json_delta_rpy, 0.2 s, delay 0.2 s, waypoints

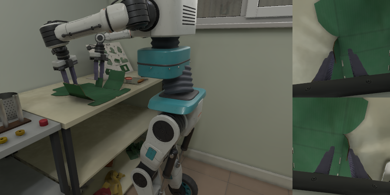R 566 -93 845, 0 18 -98, 0 -98 -18, 40. L 566 125 845, 0 -17 -98, 0 -98 17, 40. Base. Camera -336 837 1143, 47 -82 -33, -87 -50 -1

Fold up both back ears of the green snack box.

{"right": {"position": {"x": -0.1, "y": 24.2, "z": 6.8}, "rotation": {"roll": -0.1, "pitch": 0.1, "yaw": 0.0}}, "left": {"position": {"x": 0.1, "y": -24.2, "z": 6.8}, "rotation": {"roll": 0.2, "pitch": 0.0, "yaw": 0.0}}, "base": {"forward": 0.3, "left": -0.2, "turn_left": 0.0}}
